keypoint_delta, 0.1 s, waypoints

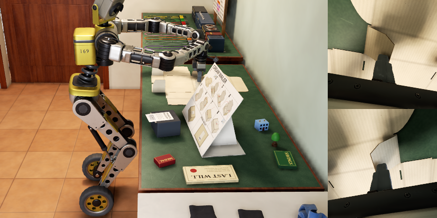R 222 851 2108, 0 100 8, 5 8 -100, 0. L 214 850 2279, 0 100 -8, 5 -8 -100, 0. Base. Camera 915, 1 44 90, 100 -3 0

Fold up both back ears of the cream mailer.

R501543500498496513498499513 L501543502499497485499500485 B499500500
